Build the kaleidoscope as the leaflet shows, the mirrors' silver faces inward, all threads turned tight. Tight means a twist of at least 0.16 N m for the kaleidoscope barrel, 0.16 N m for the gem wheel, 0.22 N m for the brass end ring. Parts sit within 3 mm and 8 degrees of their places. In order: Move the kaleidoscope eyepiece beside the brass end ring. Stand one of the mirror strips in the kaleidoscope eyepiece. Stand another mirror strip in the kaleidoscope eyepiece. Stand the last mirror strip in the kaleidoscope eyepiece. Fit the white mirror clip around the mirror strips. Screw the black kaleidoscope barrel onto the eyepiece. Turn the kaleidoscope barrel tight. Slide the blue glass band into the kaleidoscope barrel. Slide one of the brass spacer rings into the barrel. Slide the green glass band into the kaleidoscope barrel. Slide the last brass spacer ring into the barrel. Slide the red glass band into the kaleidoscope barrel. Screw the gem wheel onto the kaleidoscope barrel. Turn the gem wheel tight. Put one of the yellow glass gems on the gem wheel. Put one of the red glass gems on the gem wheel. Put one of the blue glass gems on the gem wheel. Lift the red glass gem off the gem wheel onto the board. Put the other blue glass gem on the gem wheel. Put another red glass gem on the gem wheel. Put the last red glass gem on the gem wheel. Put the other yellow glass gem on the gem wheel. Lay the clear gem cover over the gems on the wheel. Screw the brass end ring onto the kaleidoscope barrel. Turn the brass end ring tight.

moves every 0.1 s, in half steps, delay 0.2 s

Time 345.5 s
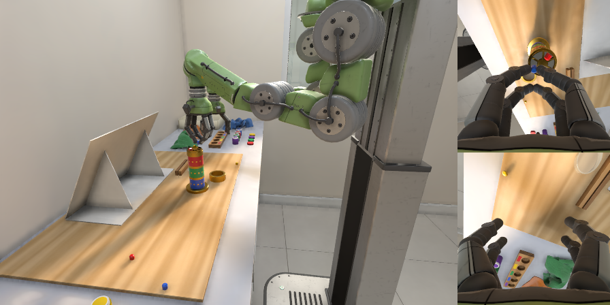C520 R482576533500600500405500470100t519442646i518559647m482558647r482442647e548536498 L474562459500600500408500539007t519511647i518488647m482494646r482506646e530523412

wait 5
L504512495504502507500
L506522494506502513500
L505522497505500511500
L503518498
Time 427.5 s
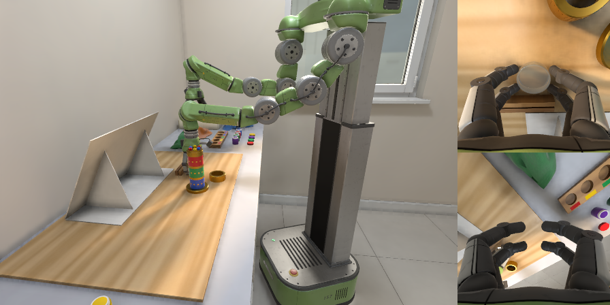C520 R456564562500600500574500567022t518481630i518519630m482519630r482481631e528527568 L460608493500600500480500402046t519531647i518469647m482469646r482531646e537542484

Lt500498499i500503499m500503499r500497499
Lt500494498i500510497m500509498r500491498
Lt500489497i500516495m500516496r500485496
L502490500t500488497i500517496m500517496r500483496
L502480500
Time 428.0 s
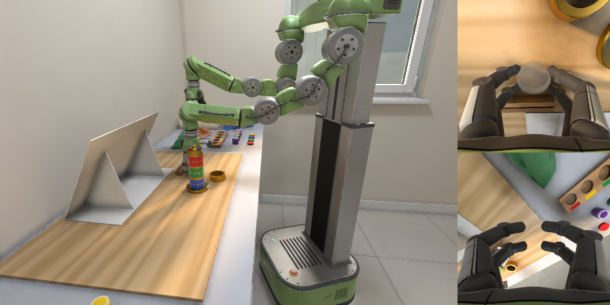C520 R456564562500600500574500567022t518481630i518519630m482519630r482481631e528527568 L460608493500600500480500402041t519529646i518471646m482471646r482529646e537542484

L504478499i500516496
L504480499
L502486498
L502492498
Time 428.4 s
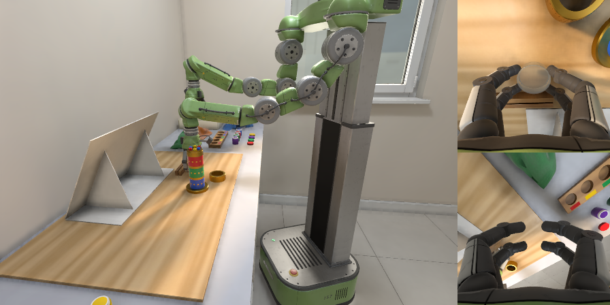C520 R456564562500600500574500567022t518481630i518519630m482519630r482481631e528527568 L460604494500600500480500402041t519528646i518472646m482472646r482528646e537542484

hold
L502498500
hold
hold
L504478497500498500500
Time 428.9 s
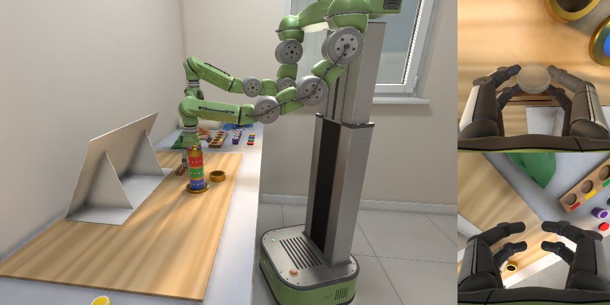C520 R456564562500600500574500567022t518481630i518519630m482519630r482481631e528527568 L460603493500600500480500402041t519528646i518472646m482472646r482528646e537541484

L505454493500496500500
L506428487500490500500
L509408480500482500500
L509388466500474500500
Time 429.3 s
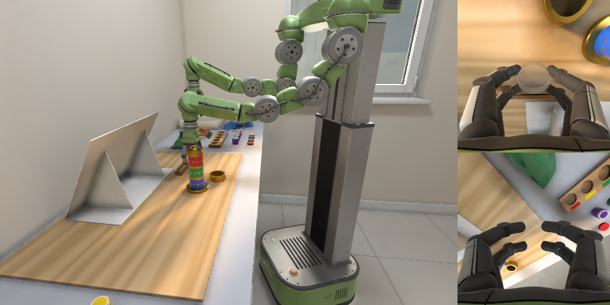C520 R456564562500600500574500567022t518481630i518519630m482519630r482481631e528527568 L460594492500600500484500401041t519528646i518472646m482472646r482528646e537540483

L514382451500466498500
L517384434500458498500
L521396419500454498500
L523414407500454498500
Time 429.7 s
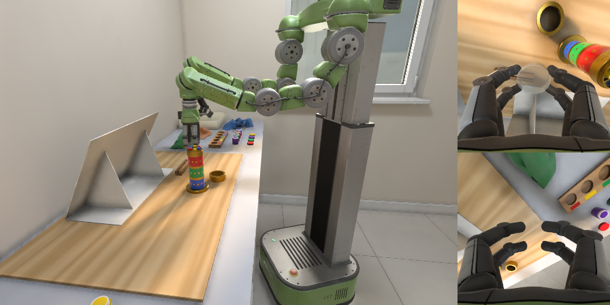C520 R456564562500600500574500567022t518481630i518519630m482519630r482481631e528527568 L462570482499600500508500400040t519528646i518472646m482472646r482528646e537531479

L526438400500454498500
L525466409500462498500
L522492425500472498500
L513510455500484498500
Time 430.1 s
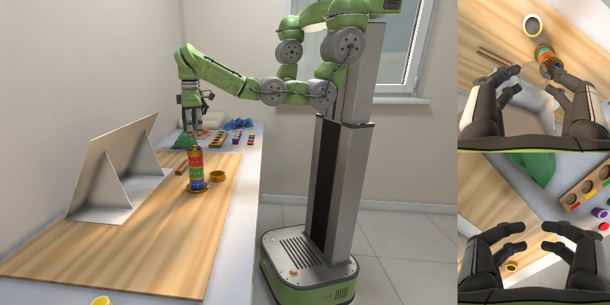C520 R456564562500600500574500567022t518481630i518519630m482519630r482481631e528527568 L467556462499600500540501408040t519528646i518472646m482472646r482528646e539522470

L506518485500492498500
L504514497
L504504499498500500500
hold
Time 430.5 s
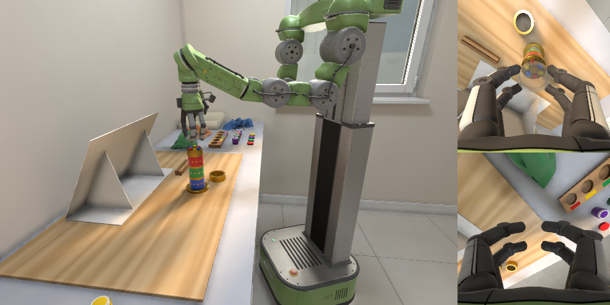C520 R456564562500600500574500567022t518481630i518519630m482519630r482481631e528527568 L468559457501600500547500412040t519528646i518472646m482472646r482528646e540524467

hold
hold
hold
hold
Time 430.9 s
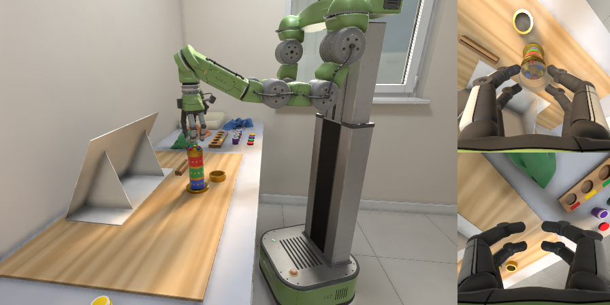C520 R456564562500600500574500567022t518481630i518519630m482519630r482481631e528527568 L468559456500600500547500412040t519528646i518472646m482472646r482528646e540524467

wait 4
L502510502
L500522502
L502524500
L502518500e500510500
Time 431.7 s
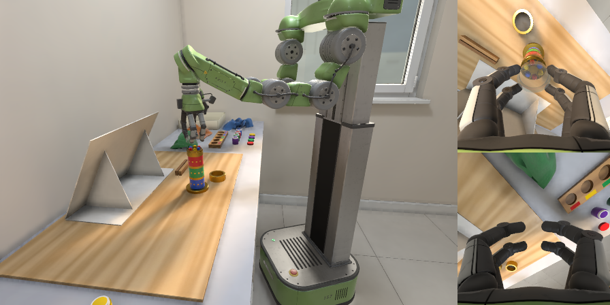C520 R456564562500600500574500567022t518481630i518519630m482519630r482481631e528527568 L468561457500600500547500412040t519528646i518472646m482472646r482528646e540526467

L502516500e500506500
L504516501e500508500
L504514499e500508500
L502512500e500504500
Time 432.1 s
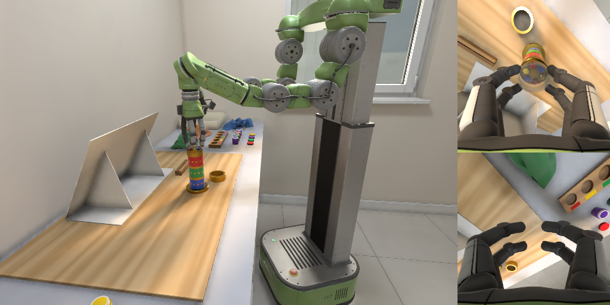C520 R456564562500600500574500567022t518481630i518519630m482519630r482481631e528527568 L468566457500600500547500412040t519528646i518472646m482472646r482528646e540529467

Lt499489497i501516496m501515496r501484496
Li501516496m501515496r501484496
Li501516496m501515496r501484496
Li501516496m501515496r501484496
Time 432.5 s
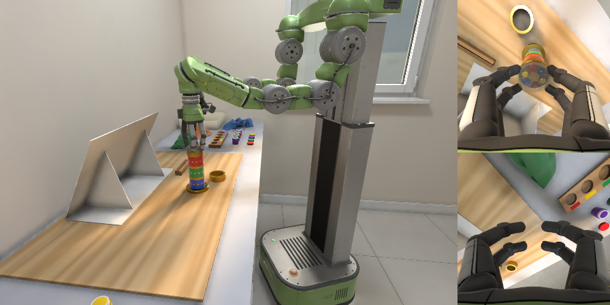C520 R456564562500600500574500567022t518481630i518519630m482519630r482481631e528527568 L468568457500600500547500412042t519529646i518471646m482471646r482529646e541529467

Li501516496m501515496r501484496
Li501516496m501515496r501484496
Li501516496m501515496r501484496
Li501516496m501515496r501484496
Lt499492498i501512497m501512497r501488497
Lt500497499i500504499m500504499r500496499
Lt500501500i500499500m500499500r500501500
Lt500501500i500499500m500499500r500501500
Lt500502500i500498500m500498500r500502500
Lt500502500i500498500m500498500r500502500
L502496500t500506500i500494500m500494500r500506500
L502482500t499506500i500494500m500494500r500506500
L504468501t499502500i500498500m500497500r500503500
L512464508500494500500t499505500i500495500m500494500r500506500
L519466517500484500500t500508500i500492500m500491500r500508500
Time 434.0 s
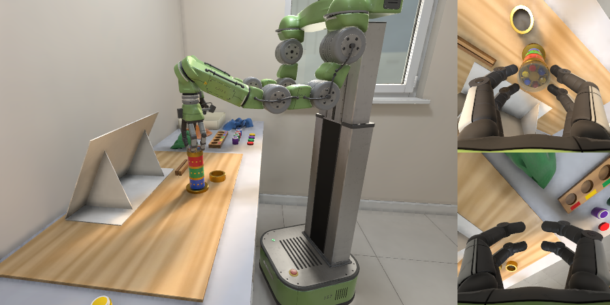C520 R456564562500600500574500567022t518481630i518519630m482519630r482481631e528527568 L468565457500600500547500412055t519536646i518464646m482465646r482535646e541527467

L537482536500470500500
L551502552500456500500
L559536561500444500500
L559568561502436500500
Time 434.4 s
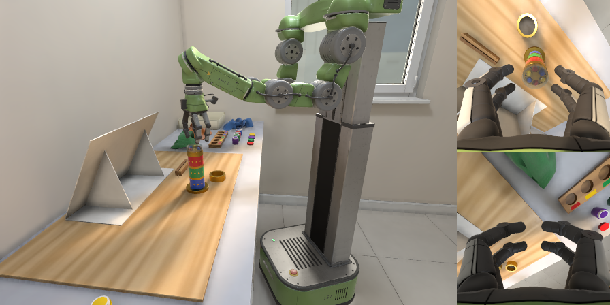C520 R456564562500600500574500567022t518481630i518519630m482519630r482481631e528527568 L473561463500600500561500421069t518543646i518458646m482457646r482542646e547527471

L549592551502440500500
L535604537502448498500
L522600523502460498500
L514582512500474500500
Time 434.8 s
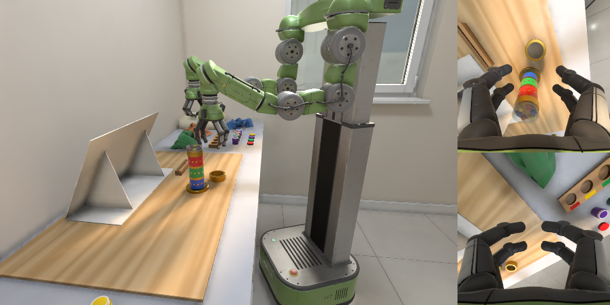C520 R456564562500600500574500567022t518481630i518519630m482519630r482481631e528527568 L484576475499600500589501455071t519544646i518457646m482456646r482543646e557545476

L509558507500486500500
L507536503
L504516499
hold
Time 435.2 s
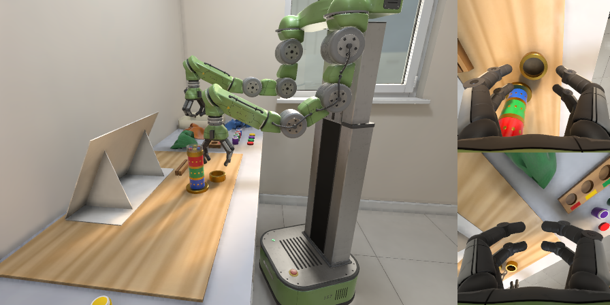C520 R456564562500600500574500567022t518481630i518519630m482519630r482481631e528527568 L487593477500600500596500471071t519544646i518457646m482456646r482543646e560555476

L502500500
hold
hold
hold
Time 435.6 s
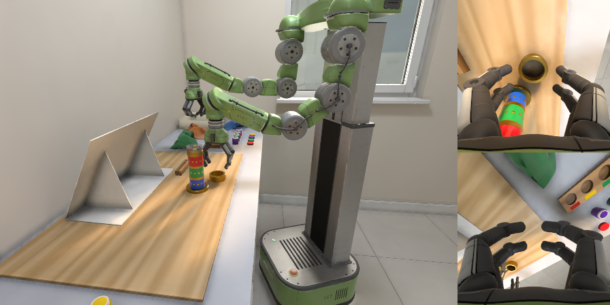C520 R456564562500600500574500567022t518481630i518519630m482519630r482481631e528527568 L487594477500600500596500471071t519544646i518457646m482456646r482543646e560556476

hold
L502512498
L499528496
L499532496
L501530496
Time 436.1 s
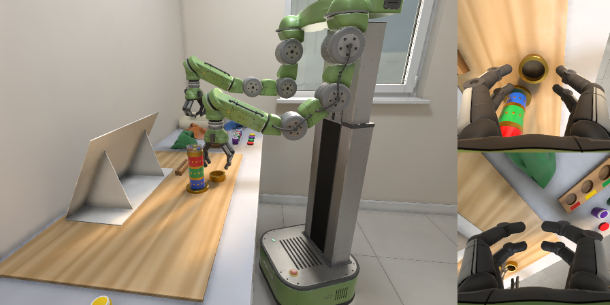C520 R456564562500600500574500567022t518481630i518519630m482519630r482481631e528527568 L487596477500600500596500471071t519544646i518457646m482456646r482543646e560557476

L502526498
L502526500500498502500t500497500i500503500m500503500r500497500
L502522500t500495500i500505500m500505500r500495500
L502518500t500495500i500505500m500505500r500495500
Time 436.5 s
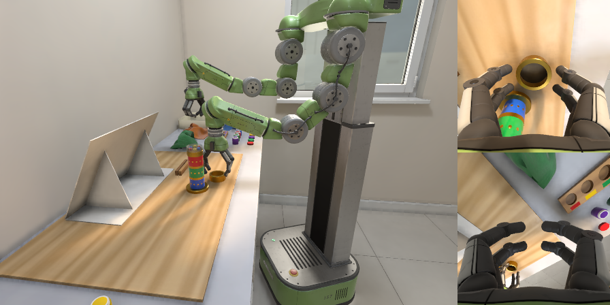C520 R456564562500600500574500567022t518481630i518519630m482519630r482481631e528527568 L486603477500600500596500471071t519544646i518457646m482456646r482543646e561560476

L502510500t500495500i500505500m500505500r500495500
Lt500495500i500505500m500505500r500495500
Lt500495500i500505500m500505500r500495500
Lt500495500i500505500m500505500r500495500
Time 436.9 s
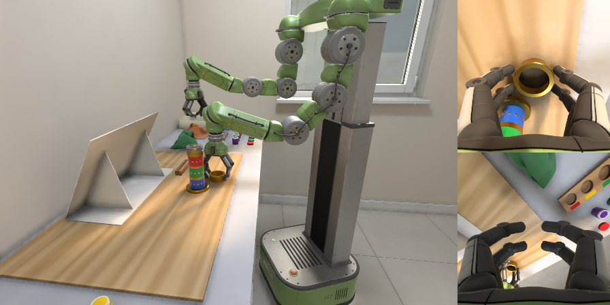C520 R456564562500600500574500567022t518481630i518519630m482519630r482481631e528527568 L486607477500600500596500472059t519537646i518462646m482462646r482537646e562561476

Lt500501500i500500501m500505500r500500501
Lt500495499i500509499m500508499r500492499
Lt500483496i500525494m500523494r500475494
L502498500t500472491i500538486m500537487r500461486
L502490500t500470490i500541484m500540485r500459484
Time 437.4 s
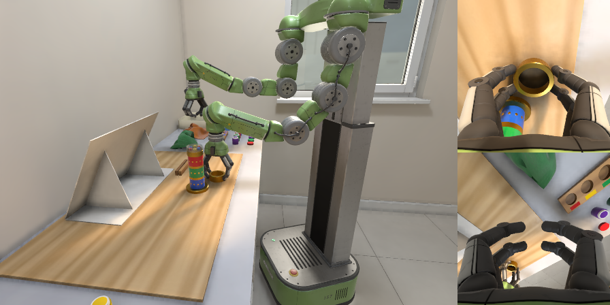C520 R456564562500600500574500567022t518481630i518519630m482519630r482481631e528527568 L486606477500600500596500472054t519535646i518465647m482466646r482535647e562561476

L502480500
L502478500m500539485
L502478500
hold
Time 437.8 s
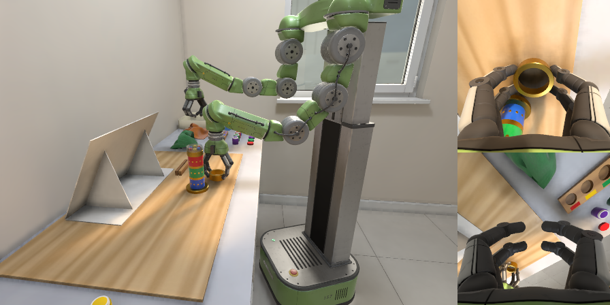C520 R456564562500600500574500567022t518481630i518519630m482519630r482481631e528527568 L486604477500600500596501472050t519532646i518466646m482468646r482533646e562560476

hold
hold
hold
hold
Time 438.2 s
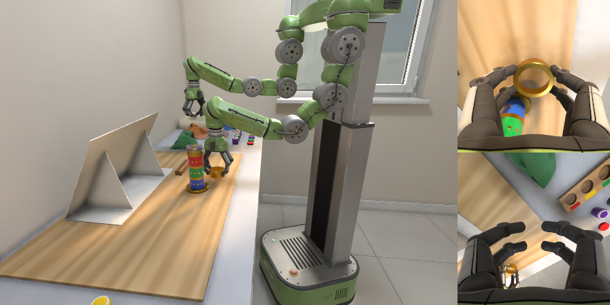C520 R456564562500600500574500567022t518481630i518519630m482519630r482481631e528527568 L486602477500600500596500472050t519532646i518466646m482468646r482533646e561559476

L502480498
L502458498500498500500
L499436496500494500500
L497418494500490500500
L494398491500486500500
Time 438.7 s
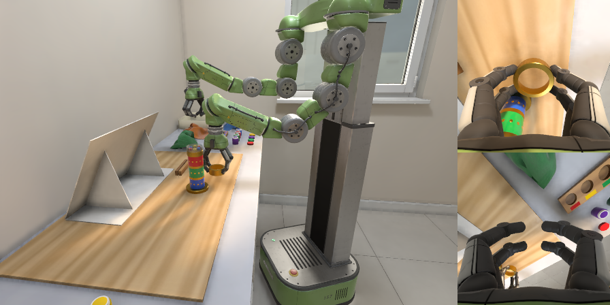C520 R456564562500600500574500567022t518481630i518519630m482519630r482481631e528527568 L486596476500600500596500473050t519532646i518466646m482468646r482533646e560556476

L490382488500482500500
L485378482500478498500
L480378475500474500500
L470392465500472500500
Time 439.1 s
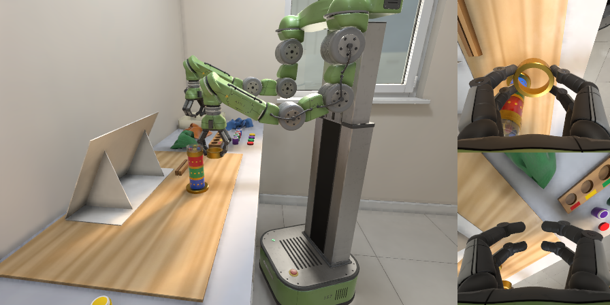C520 R456564562500600500574500567022t518481630i518519630m482519630r482481631e528527568 L484574474500600500599500485050t519532646i518466646m482468646r482533646e556536475

L464412457500472500500
L459446450500472500500
L457478448500474500500
L462506454498476500500
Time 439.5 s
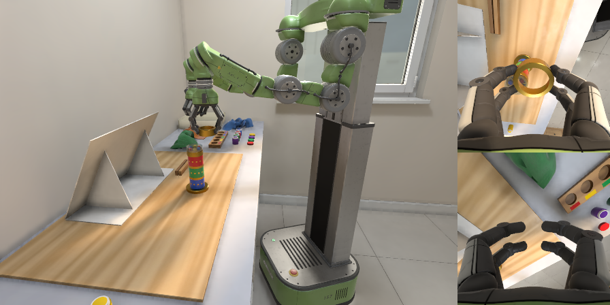C520 R456564562500600500574500567022t518481630i518519630m482519630r482481631e528527568 L477553466500600500600500506050t519532646i518466646m482468646r482533646e547517471

L469522463498482502500
L484528478498490502500
L497524492
L504514499
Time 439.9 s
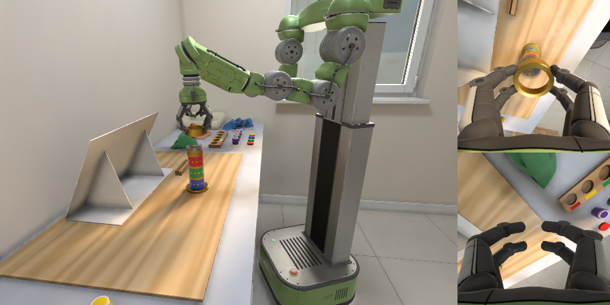C520 R456564562500600500574500567022t518481630i518519630m482519630r482481631e528527568 L468555457501600500598499522050t519532646i518466646m482468646r482533646e540520467

L504504501
Lt499472491i501541484m501539485r501460484
Li501541484m501539485r501460484
Li501541484m501539485r501460484
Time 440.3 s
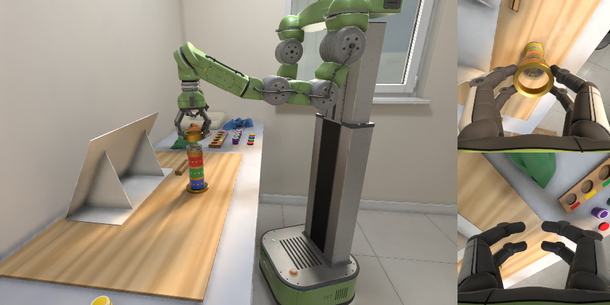C520 R456564562500600500574500567022t518481630i518519630m482519630r482481631e528527568 L468557457500600499598500522050t519532646i518466646m482468646r482533646e540522467

Li501541484m501539485r501460484
Li501541484m501539485r501460484
Li501541484m501539485r501460484
Li501541484m501539485r501460484
Li502541484m502539485r502460484
Li502541484m502539485r502460484
Li502541484m502539485r502460484
Li502541484m502539485r502460484
Li502541484m502539485r502460484
L504500499500496500500i502541484m502539485r502460484
L504504499500486500500i502541484m502539485r502460484
L502508500500476500500i502541484m502539485r502460484e496506499
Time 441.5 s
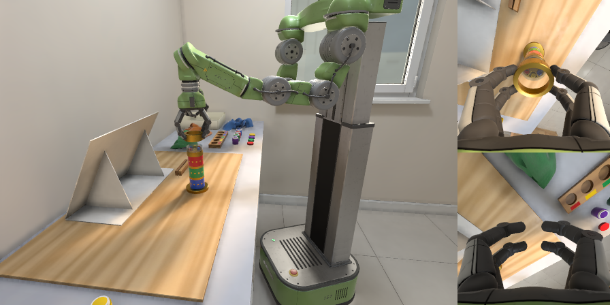C520 R456564562500600500574500567022t518481630i518519630m482519630r482481631e528527568 L468557457500600499597500522050t519532646i518466646m482468646r482533646e540522467

L502512500500464500500i502541484m502539485r502460484e500504498
L504516499500458500500i502541484m502539485r502460484e502506500
L504516499500466502500i502541484m502539485r502460484e502508500
L502514500500480502500i502541484m502539485r502460484
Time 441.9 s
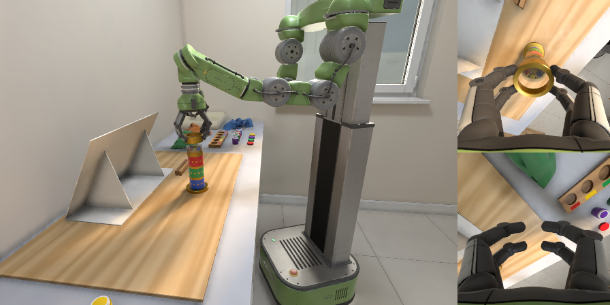C520 R456564562500600500574500567022t518481630i518519630m482519630r482481631e528527568 L468560457501600499590500543050t519532646i518466646m482468646r482533646e540523467

L502514502i502541484m502539485r502460484
L504516501500498500500t498473491i502541484m502539485r502460484
L504516499i502541484m502539485r502460484
L502518500i502541484m502539485r502460484
